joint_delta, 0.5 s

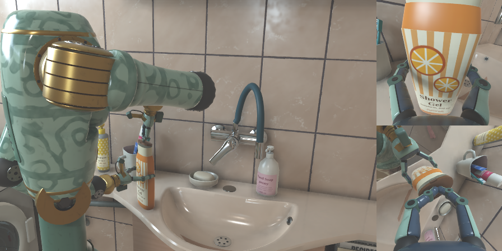R joints 80 -13 -99 79 83 -57 14, 282 239 235, -6 41 -91, 21 90 39, 0, tips 0 -6 96, 0 2 97. L joints -30 -10 17 99 -17 26 106, 282 240 121, 98 21 1, 21 -98 0, 73, tips 0 41 97, 0 -42 97. Torso joints 509. Camera -68 -690 560, 46 84 -28, 88 -47 2

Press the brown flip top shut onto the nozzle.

R501497499504500494509500t500503498i500495497 L501501500498500499500485t500468497i500548491
